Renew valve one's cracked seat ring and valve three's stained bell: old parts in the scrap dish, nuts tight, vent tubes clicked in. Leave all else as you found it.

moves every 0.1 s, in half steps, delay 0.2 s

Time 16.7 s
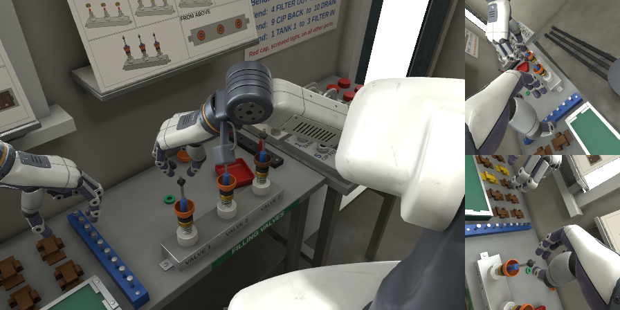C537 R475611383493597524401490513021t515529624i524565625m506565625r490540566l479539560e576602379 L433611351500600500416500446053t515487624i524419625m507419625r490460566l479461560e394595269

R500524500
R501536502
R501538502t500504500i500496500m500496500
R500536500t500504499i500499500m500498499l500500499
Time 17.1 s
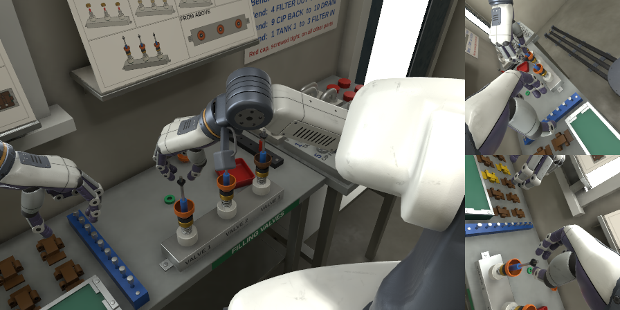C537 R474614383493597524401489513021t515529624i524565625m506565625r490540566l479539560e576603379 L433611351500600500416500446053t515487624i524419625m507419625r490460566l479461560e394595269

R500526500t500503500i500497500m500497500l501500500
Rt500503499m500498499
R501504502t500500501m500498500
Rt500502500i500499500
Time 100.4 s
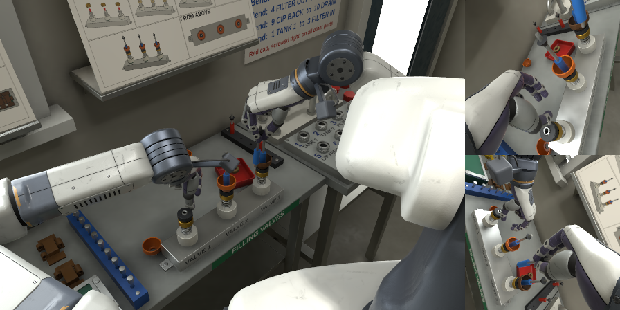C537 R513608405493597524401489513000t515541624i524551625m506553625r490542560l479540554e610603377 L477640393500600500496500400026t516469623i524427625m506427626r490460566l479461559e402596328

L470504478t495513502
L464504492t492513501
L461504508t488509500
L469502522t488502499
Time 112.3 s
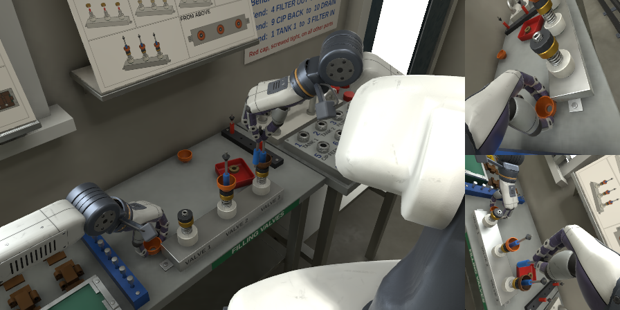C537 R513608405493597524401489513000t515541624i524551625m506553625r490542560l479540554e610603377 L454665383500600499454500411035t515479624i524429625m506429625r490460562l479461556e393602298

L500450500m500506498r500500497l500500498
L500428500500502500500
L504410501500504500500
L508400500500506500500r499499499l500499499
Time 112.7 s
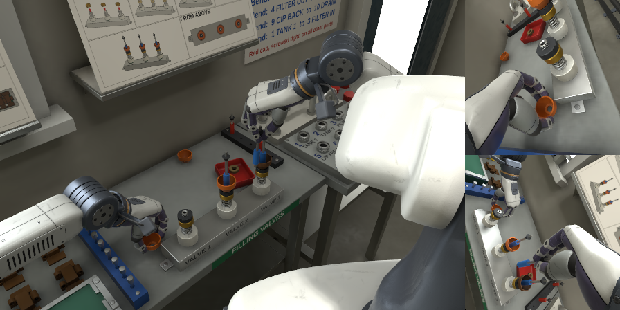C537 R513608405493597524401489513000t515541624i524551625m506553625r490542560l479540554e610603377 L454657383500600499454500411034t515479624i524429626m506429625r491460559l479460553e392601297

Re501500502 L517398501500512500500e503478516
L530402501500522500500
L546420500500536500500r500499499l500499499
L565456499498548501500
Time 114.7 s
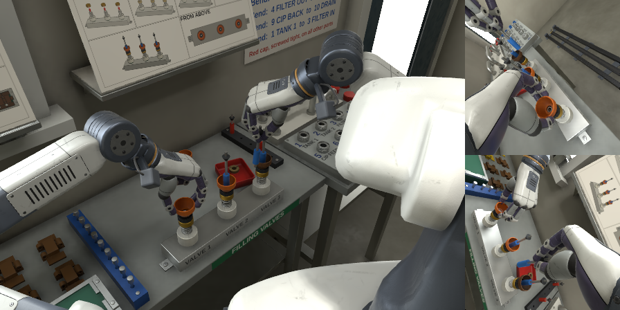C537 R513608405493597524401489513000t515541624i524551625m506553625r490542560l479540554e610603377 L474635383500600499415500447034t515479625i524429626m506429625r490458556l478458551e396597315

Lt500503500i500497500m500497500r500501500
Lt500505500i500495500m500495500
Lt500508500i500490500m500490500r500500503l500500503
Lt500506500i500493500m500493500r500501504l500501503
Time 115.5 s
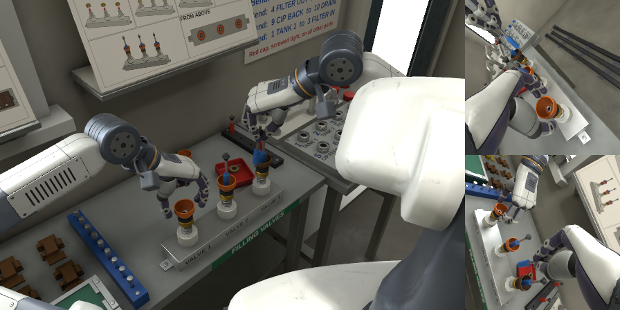C537 R513608405493597524401489513000t515541624i524551625m506553625r490542560l479540554e610603377 L474636383500600499415500447053t515488625i524419626m506419626r490460563l479460557e396598314

Lr500500502
hold
Ll500501501
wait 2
R487502491 L500484500
R471504482499500498500 L497464497
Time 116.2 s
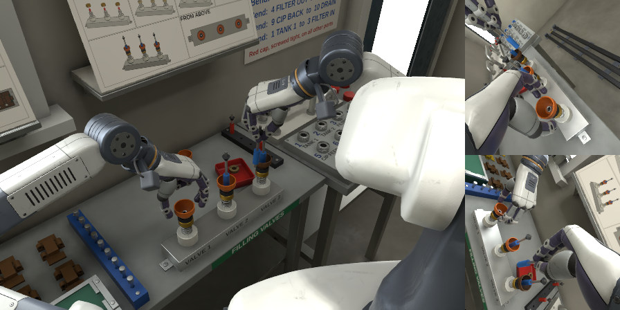C537 R513608405493597524401489513000t515541624i524551625m506553625r490542560l479540554e610603377 L474636383500600499415500447053t515487625i524419626m506419626r490460566l478461559e396598314

R450506465 L483442486
R433504452499500498500 L465432473
R418502437499500496500 L442438455
R412500431499500496500 L425456441
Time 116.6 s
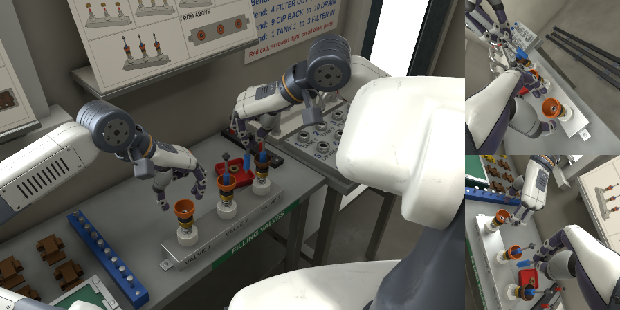C537 R506609401494597523401490513000t515541624i524551625m506553625r490542560l479540554e606602378 L472627382500600499415500447053t515487625i524419626m506419626r490460566l478461559e396596314

R408496432499500496500 L417470435
R408492440499500496500 L415474434
R417492461499500496500 L415476434
R431498479e441466493 L417476434
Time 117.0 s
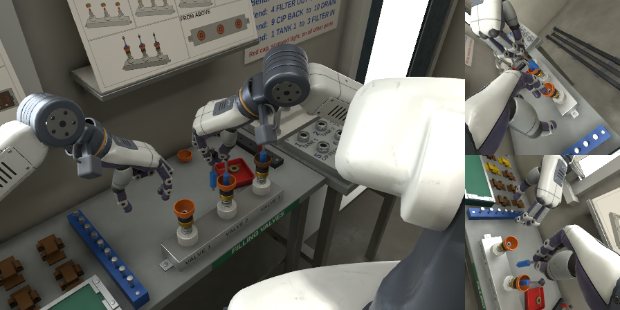C537 R487608387497597522401493513000t515541624i524551625m506553625r490542560l479540554e590599380 L457618370500600500416500446053t515487625i524419626m506419626r490460566l478461559e393596298

R456518493e474474496 L422478438
R479540498500500500500e496496499 L431480446
R494546500e502516501 L448484460e504510453
R499538502e505520503 L465490473e504512474
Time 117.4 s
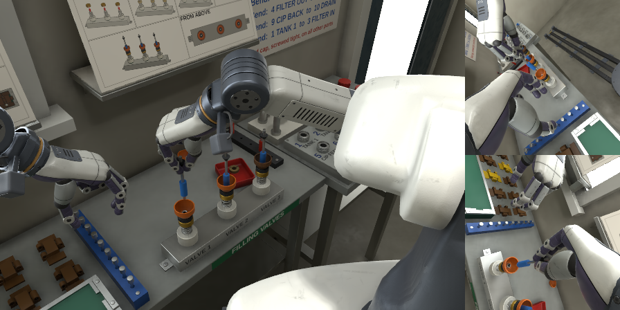C537 R475610383498598522401495513000t515541624i524551625m506553625r490542560l479540554e577592379 L440613356500600500416500446053t515487625i524419626m506419626r490460566l478461559e392597278

R501520502 L482496489
L495498497
hold
hold
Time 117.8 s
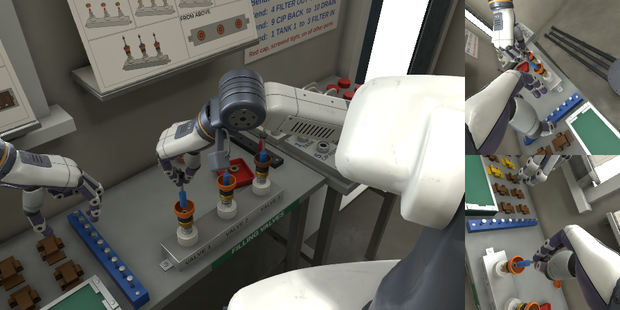C537 R475617383498598522401495513000t515541624i524551625m506553625r490542560l479540554e577595379 L433611352500600500416500446053t515487625i524419626m506419626r490460566l478461559e393599271

R500500500
R499502498
R501504498
R501506498
R500508500
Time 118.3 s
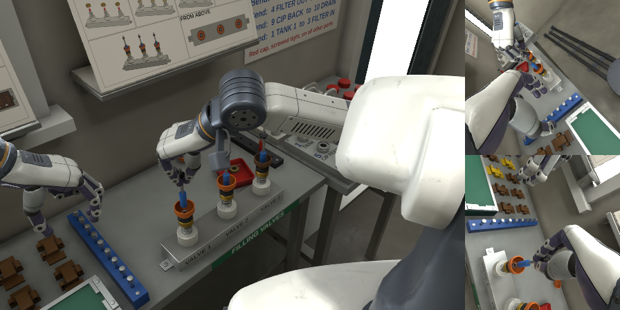C537 R475617383498598522401495513000t515541624i524551625m506553625r490542560l479540554e578595379 L434611352500600499416500447053t515487625i524419626m506419626r490460566l478461559e393599272

R499508502
R499508502
R498508501
R500512500
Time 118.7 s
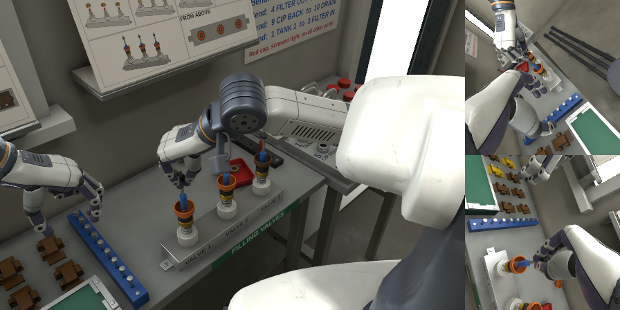C537 R475618383498598522401495513000t515541624i524551625m506553625r490542560l479540554e578596379 L434611352500600499416500447053t515487625i524419626m506419626r490460566l478461559e393599272

R499510498
R500506500
hold
hold
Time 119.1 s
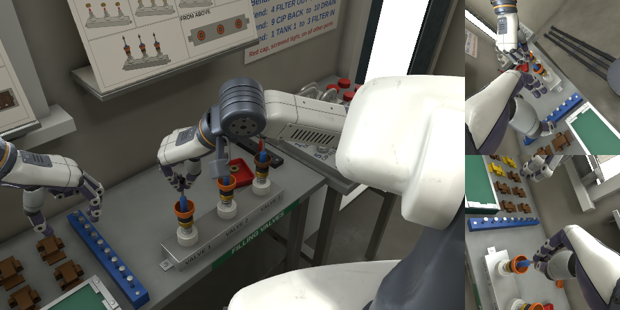C537 R475620383498598522401495513000t515541624i524551625m506553625r490542560l479540554e578597379 L434611352500600499416500447053t515487625i524419626m506419626r490460566l478461559e393599272

hold
Rt500503499i500499499m500498499r500499501l500500501
R500502500t500500499i500502500m500501500r500500502l500500502
Rt500491500i501512501m500509500r500501503
Rt500488501i501513501m500511500r500500503l500500502
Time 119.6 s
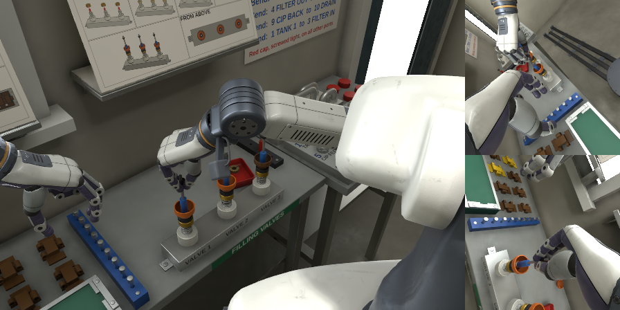C537 R475620383498598522401495513000t515541624i524551625m506553625r490541560l479540555e578598379 L434611352500600499416500447053t515487625i524419626m506419626r490460566l478461559e393599272

Rt500489501i501512500m501510500
Rt500495500i499505499m500505500r500500502l500500502
Ri499501500m500501500r500500502
Ri499499500l500500502
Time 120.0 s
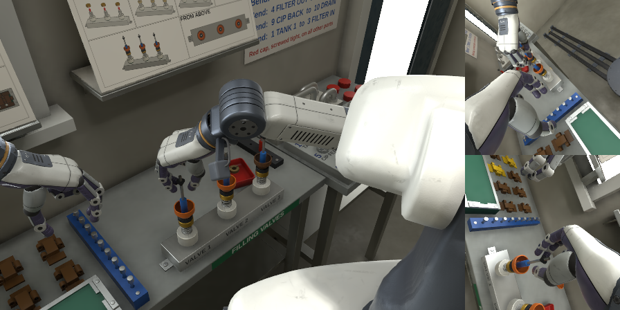C537 R475621383498598522401495513021t515529625i525565625m506565625r490541564l478540557e578598379 L434611352500600499416500447053t515487625i524419626m506419626r490460566l478461559e393599272

Rr500499501
R500500500498500501500
R501496502491500499500l501499501
R499488504485500498500
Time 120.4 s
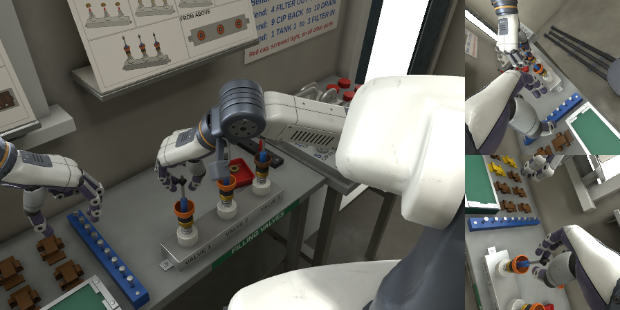C537 R475621383498598522401495513020t515529624i524564626m506565625r490541566l478540559e578598379 L434611352500600499416500447053t515487625i524419626m506419626r490460566l478461559e393599272

R497482505479500498500
R497480505477498499500e491482499
R499482504479498498500e498476499
R499486502483500499500e498480499
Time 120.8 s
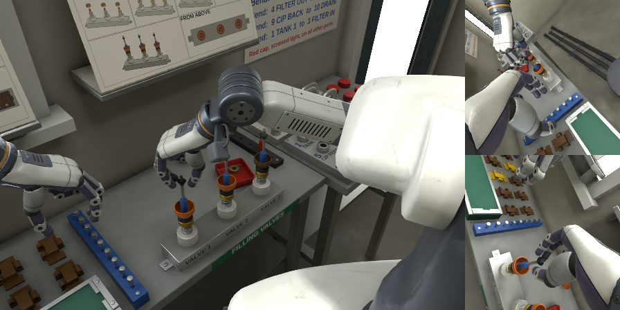C537 R474618383499599510401498513020t515529624i524564626m506565625r490541566l479539560e577598379 L434611352500600499416500447053t515487625i524419626m506419626r490460566l478461559e393599272

R498494501e498490499
hold
R500500500
Rt500505500i500495500m500495500
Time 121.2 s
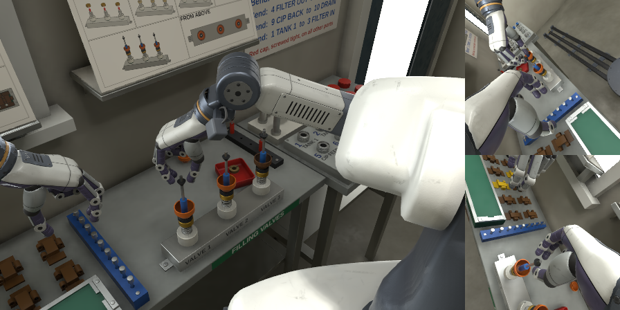C537 R474616383500600500401500513020t515529624i524564626m506565625r490541566l479539560e576594379 L434612352500600499416500446053t515487625i524419626m506419626r490460566l478461559e393599272

hold
Rt500505500i500494500m500495500
Rt500504500i500494500m500495500
Rt500504500i500494500m500495500
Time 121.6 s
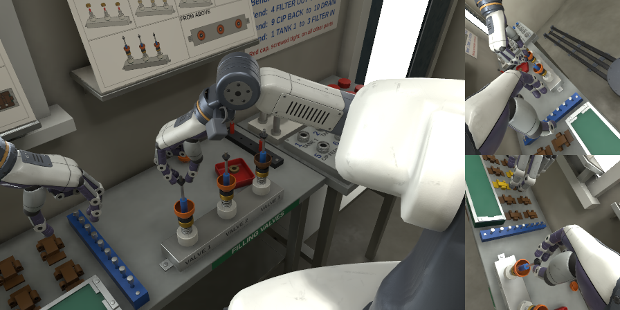C537 R474616383500600500401500513012t515534624i524560626m506560625r490541566l479539560e576594379 L434611352500600499416500446053t515487625i524419626m506419626r490460566l478461559e393599272

Rt500504500i500494500m500494500
Rt500505500i500495500m500494500
Rt500502499i499498499m500498499l500500499
R500502500t500504498m500499498r500500498l500500498
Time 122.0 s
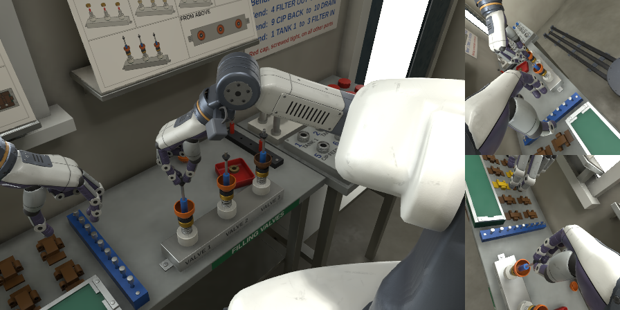C537 R474616383500600500401500513002t516537625i524553626m506555626r490541566l479539560e576594379 L434611352500600499416500447053t515487625i524419626m506419626r490460566l478461559e393599272

R500508500r500500497l500500497
R500516500t500503499
R501524502m500498499r500500497l500501498
R502532501
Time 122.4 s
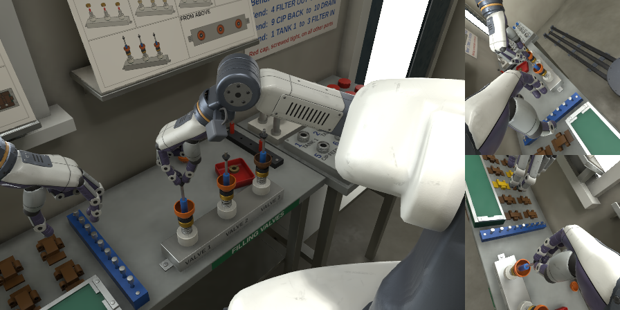C537 R474616383500600501401499513001t515538624i523553625m506555625r490541563l479539558e576594379 L434611352500600499416500447053t515487625i524419626m506419626r490460566l478461559e393599272

R503538503t500504499i500499500r500501498l500501498
R502544501i500498500m500498499r499501498
Rl500501498
R503542503
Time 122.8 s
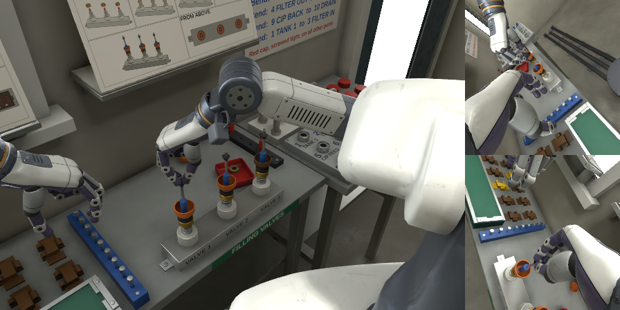C537 R474617383498600501401497513000t515538624i523552625m506555625r490541561l478540555e577595379 L434611351500600499416500447053t515487625i524419626m506419626r490460566l478461559e393599272

R503530503r500500499
R503516503
R502504501
R502494501 L499500502
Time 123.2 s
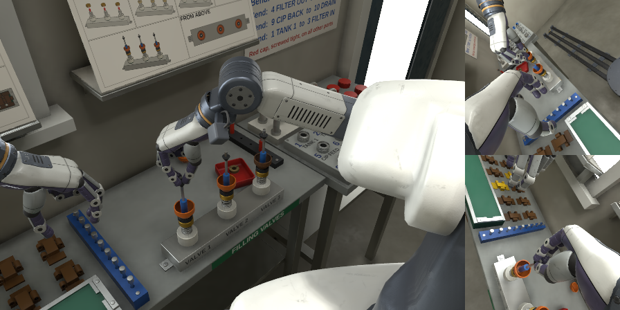C537 R474617383498600501401498513000t515538624i523552625m506555625r490541559l478541554e576595379 L434612351500600499416500446053t515487625i524419626m506419626r490460566l478461559e393599272

R502492499t500505499m500496499
Rt500504499m500496499
Rm500496498
hold
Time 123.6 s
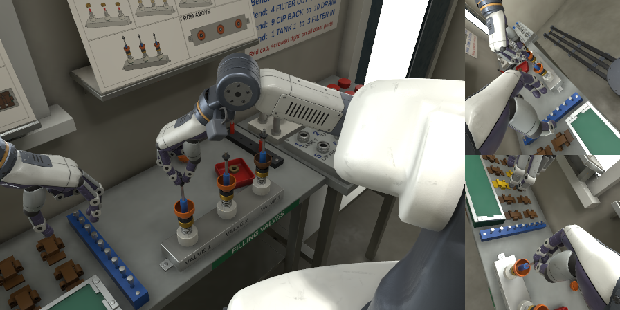C537 R474616383500600500401500513000t515539624i524553626m506556626r490541559l478541554e576594379 L433612352500600499416500447053t515487625i524419626m506419626r490460566l478461559e393599272

hold
R501500498
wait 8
R499496498t500500499i500501499m500499498r500500502l501499501
R499494498t500494500i501508500m500505499l500500502
R499492498t500490500i500512500m500508499r500497504l501499505
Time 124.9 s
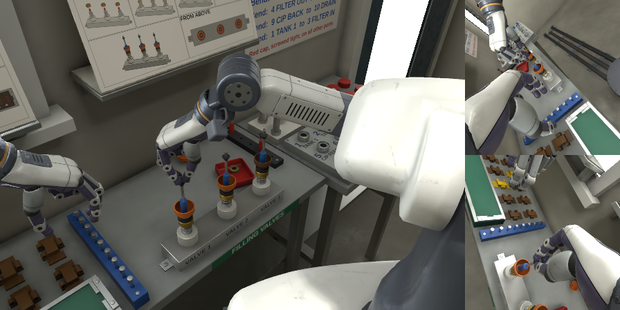C537 R474616383500600501401500513000t515539624i524553626m506556626r490541559l478541554e576594379 L433612352500600499416500447053t515487625i524419626m506419626r490460566l478461559e393599272

Rt500491501m500508500r500498504
Rl501499503
R501502502
Rr500501501
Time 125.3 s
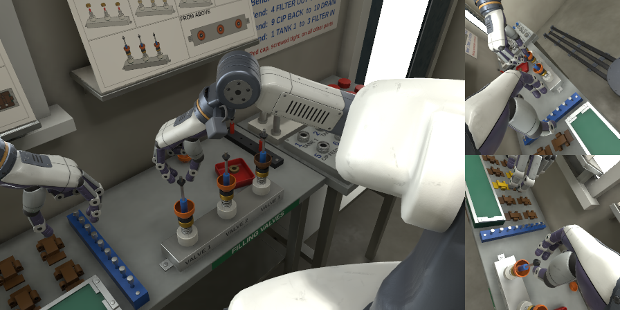C537 R474615383500600500401500513019t515530624i524564626m507564625r490539564l479540559e576594379 L433611351500600499416500447053t515487625i524419626m506419626r490460566l478461559e393599272

Rr500501501
R500492500r500501501e502488499
R503484503e504474499
R512482511502502499500e516470499
R525484521504504501500e530478501
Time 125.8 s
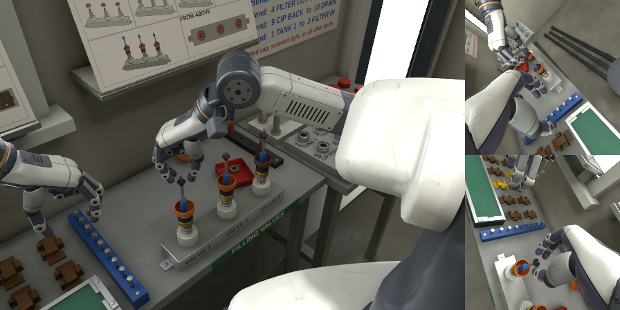C537 R474615383500600500401500513022t515529625i524565626m507565625r490540565l479539559e576593379 L433612352500600499416500446053t515487625i524419626m506419626r490460566l478461559e393599272

R545480538507506502500
R560478553509506503500
R571478562511508503500
R574482565511510503500
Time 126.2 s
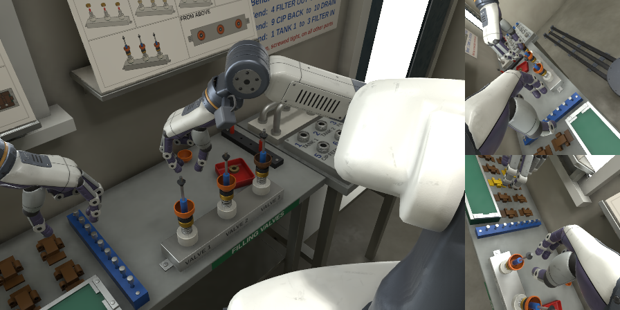C537 R479611388499600503401499516022t515529625i524565626m507565625r490540566l479539559e581588379 L433612352500600499416500447053t515487625i524419626m506419626r490460566l478461559e393599272

R577490566511510503500
R577498568513510502500
R580504570513510502500
R577510568513510502500
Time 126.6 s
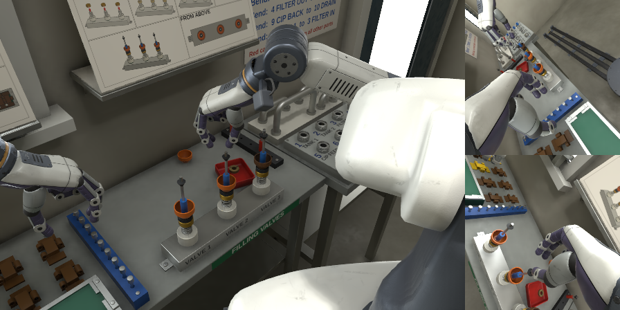C537 R494607401497599512402495522022t515529625i524565626m507565625r490540566l479539559e595589379 L433612352500600499416500447053t515487625i524419626m506419626r490460566l478461559e393599272

R571516560511508501500
R561518555511508501500
R543516539507506502500
R529512527504504501500
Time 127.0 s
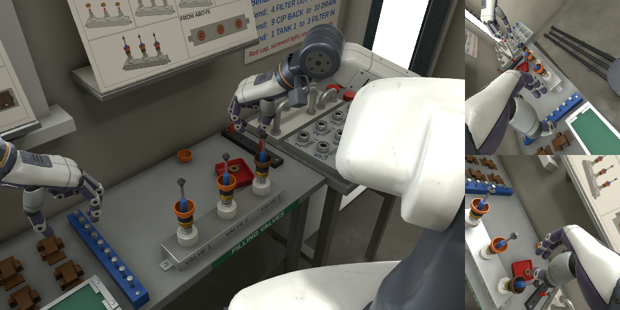C537 R510609415497598521404491528022t515529625i524565626m507565625r490540566l479539559e608593377 L434612352500600499416500446053t515487625i524419626m506419626r490460566l478461559e393599272

R514506512
R503502503502500499500
hold
hold
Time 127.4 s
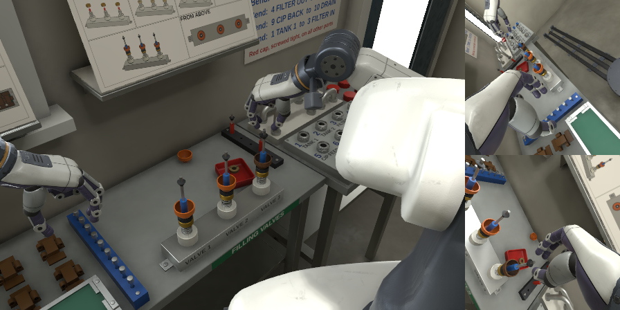C537 R517611422497597524405490530022t515529625i524565626m507565625r490540566l479539559e613596376 L434612352500600499416500446053t515487625i524419626m506419626r490460566l478461559e393599272

hold
R500510500
R500522500
R500534500
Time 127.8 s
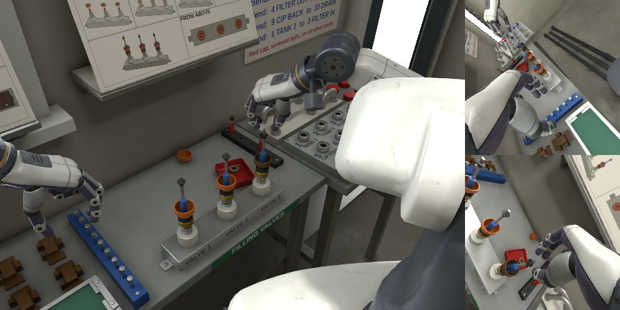C537 R517612422497597525405489530022t515529625i524565626m507565625r490540566l479539559e613596376 L433612352500600499416500447053t515487625i524419626m506419626r490460566l478461559e393599272

R500538500t500504500i500496500m500495500
R500534500t500505498i500497499m500498499
R500526500t500503500i500496500m500496500
R500514500t500504499i500498499m500499499
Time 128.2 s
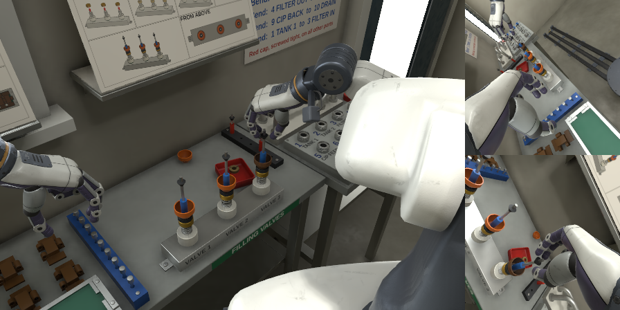C537 R517618422497597525405489530018t515530625i524563626m507563625r490540566l479539559e614599376 L433612352500600499416500447053t515487625i524419626m506419626r490460566l478461559e393599272

Rt500500501i500499501m500499501
R500500500t500502500i500498500m500499500
Rt500502500i500496500m500496500
Rt500504500i500494500m500495500
Rt500504500i500495500m500495500
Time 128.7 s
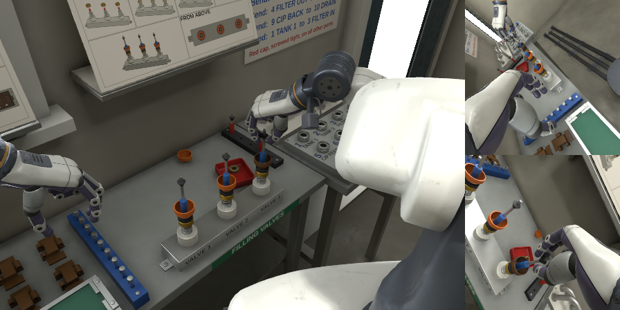C537 R517621422497597525405489530012t515534624i524561626m507561625r490540566l479539559e615601376 L433612352500600499416500447053t515487625i524419626m506419626r490460566l478461559e393599272

Rt500504500i500494500m500495500
Rt500504500i500495500m500495500
Rt500504500m500495500
Rt499500500m500499499
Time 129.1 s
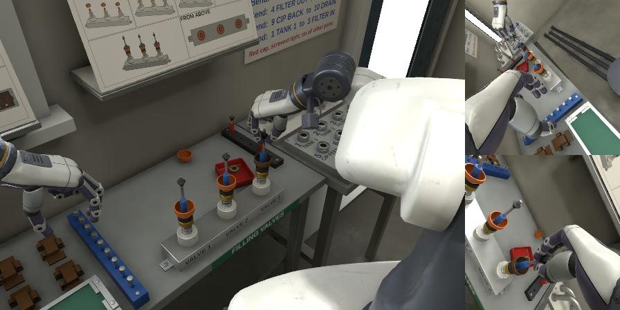C537 R517621422497597525405489530002t515538624i524554626m507556625r490540566l479539559e615601376 L433612352500600499416500447053t515487625i524419626m506419626r490460566l478461559e393599272

Rt500504498i498495498m499499499
Rt501507497i498494497m499498498r500500497l500500497
hold
Rt501507498m500497499r500500497
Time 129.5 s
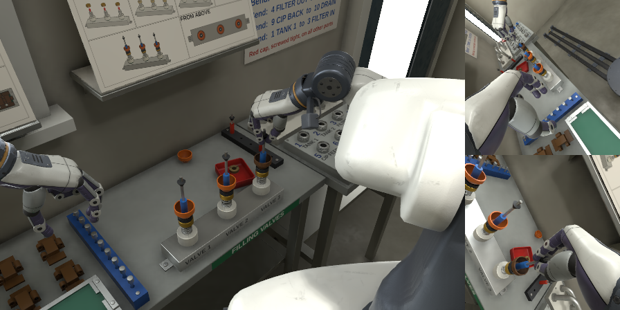C537 R517621422497597525405490530000t515540624i524552626m506552625r490540566l479539559e614601376 L433612352500600499416500446053t515487625i524419626m506419626r490460566l478461559e393599272

Rt501507498i499496499r500500497l501501498
Rl501501498
Rt501506498r500500497l501501498
R500498500m500496498r500500497l500500498
hold
Rr500501498l500500498
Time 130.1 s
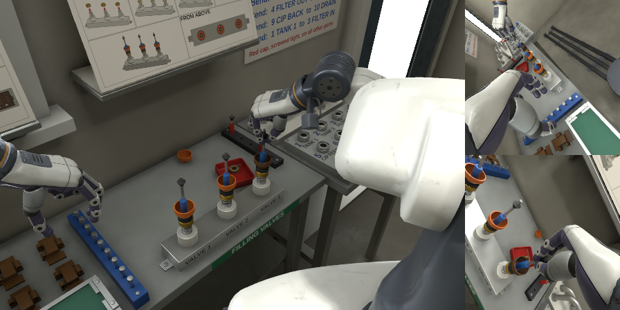C537 R517621422497597525405490530000t515541624i524551626m506552625r490540560l479540554e615601376 L433612352500600499416500447053t515487625i524419626m506419626r490460566l478461559e393599272

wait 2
R500488500t500506498m500497498r499501499l500501499
R500480500t500505498r499502499l500501500
R500470500
R501462498t500506498r500501500
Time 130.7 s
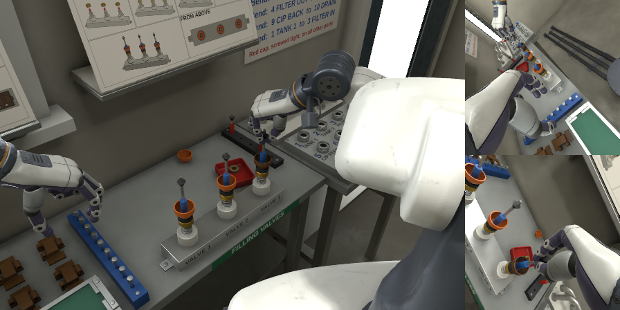C537 R517621422498597524405490530000t515540624i524552626m506553625r490541557l478541552e614601376 L433612352500600499416500447053t515487625i524419626m506419626r490460566l478461559e393599272

R501472498t501505499i499498499r500500501
R501472502m500498499l500500501
R499470502
R500472500r500500501
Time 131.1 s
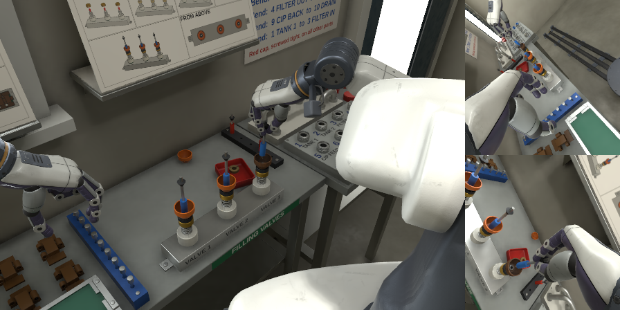C537 R517613422497597525405489530000t515540624i524551625m506552625r490542558l478541552e613597376 L433612352500600499416500447053t515487625i524419626m506419626r490460566l478461559e393599272

R499482498
hold
hold
hold
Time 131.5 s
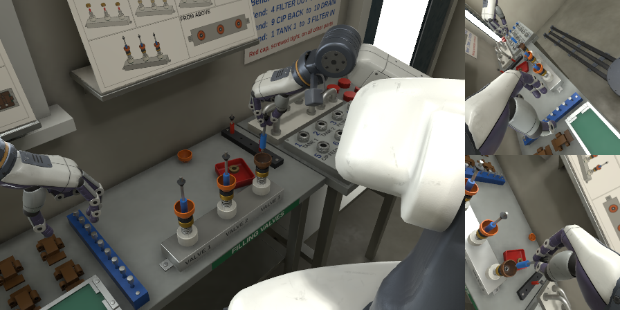C537 R517609422497597525405489530000t515540624i524551625m507553625r490542558l478541553e612595376 L433612352500600499416500447053t515487625i524419626m506419626r490460566l478461559e393599272

hold
hold
hold
R500502500
hold
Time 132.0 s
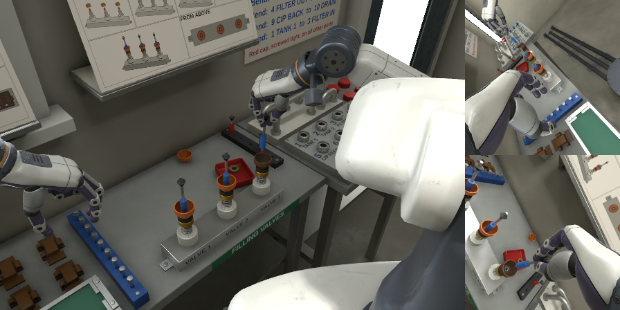C537 R517609422497597525405489530000t515540624i524551625m507553625r490542558l478541553e612595376 L433612352500600499416500447053t515487625i524419626m506419626r490460566l478461559e393599272

hold
hold
R505500511t500504499i499498500m500498500r500500501l501499501 L512494511500502500500
R513498527t500503499r500499501 L526488523
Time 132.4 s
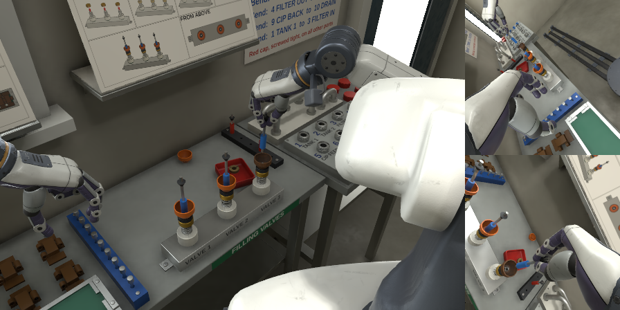C537 R517610422497597525405489530000t515540624i524551625m507553625r490542558l478541553e612595376 L433612352500600499416500447053t515487625i524419626m506419626r490460566l478461559e393599272

R521498548l501499501 L548480540500506500500
R526498565r500500501 L563474554500508500500
R531498580r500500501l500500501e485490505 L574474565500508500500
R536498591 L579478568500508500500
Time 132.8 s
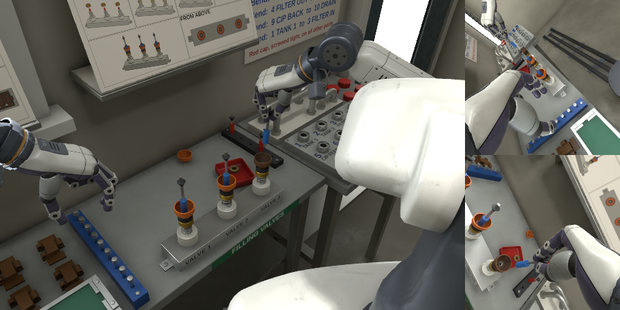C537 R521609430497597525405489530000t515539624i524552626m507552626r490541560l479540554e611596377 L442608359500600499413500450053t515487625i524419626m506419626r490460566l478461559e392597284

R540494595 L582482569500508500500
R538496591 L582486569502508499500
R534496582 L582490571502510499500
R527498569 L582494571502510499500
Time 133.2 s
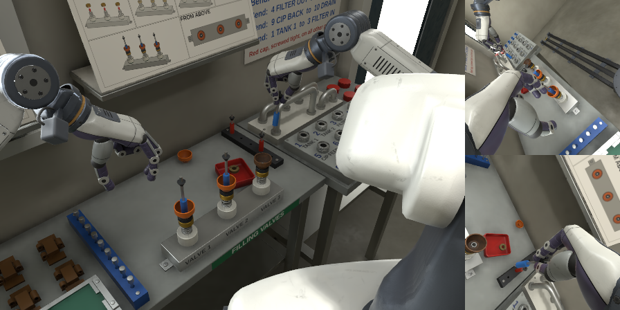C537 R527608447497597524405490530000t515539624i524552626m507552626r490541560l478540555e608594378 L457604371500600499411499454053t515487625i524419626m506419626r490460566l478461559e393593301

R519498549 L582496571500508500500e540480595
R514496531 L582500569500508500500e547478590
R507498515 L582500569502508499500
L581506567502510499500
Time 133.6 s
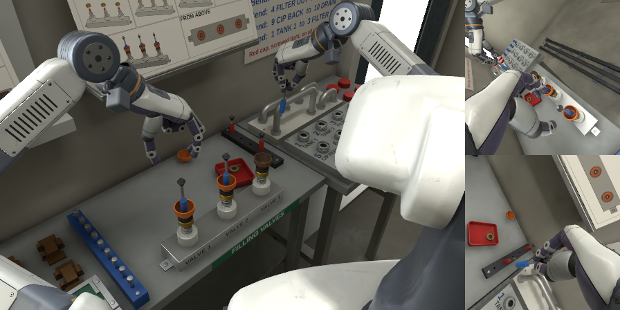C537 R532608460497597524405489530000t515539624i524552626m507552626r490541560l478540555e599591379 L474603386500600499408499460053t515487625i524419626m506419626r490460566l478461559e400589323

L582516569502510499500
L579524568500510500500
R500500500 L579534566500510500500e565500568
L576544564502510499500
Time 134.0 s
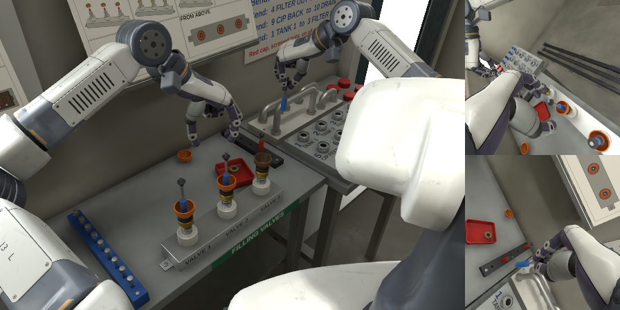C537 R533608461497597525405489530000t515539624i524552626m507552626r490541560l478540555e597591379 L491605400500600499406499467053t515487625i524419626m506419626r490460566l478461559e412586341

L573554561502510499500
L568562557501508498500
L557566549502508499500
L549564544502508499500
